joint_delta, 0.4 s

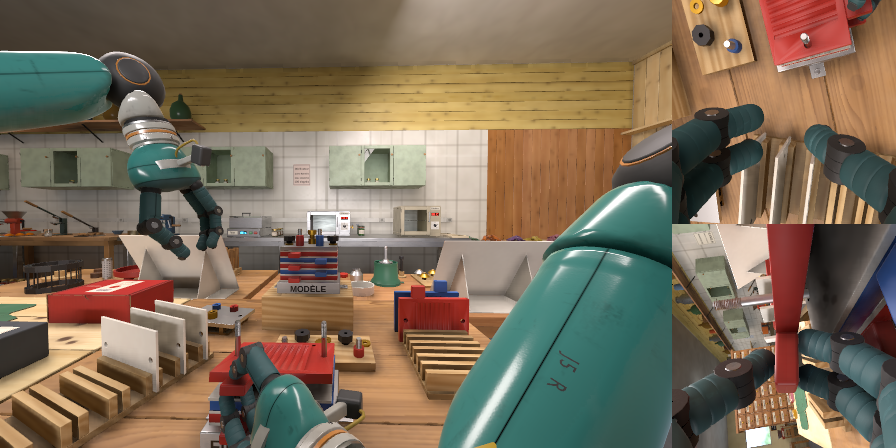R joints 91 26 -116 108 -35 -69 -48, 458 121 96, 71 70 -11, -12 -4 -99, 10, tips 0 -13 144, 12 15 146, -12 14 145. L joints 75 58 -32 89 87 -101 25, 539 225 253, 14 -26 -96, -93 29 -21, 23, tips 0 21 145, 12 -20 146, -12 -20 146. Torso joints 471. Base. Head 1 1. Camera 198 1 293, 100 1 -3, 1 -100 0

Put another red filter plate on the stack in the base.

R485503491506482487498502t500499499i500501500m500502500 L476517455401446497338501t500500499i500500500m500500500 B500500500
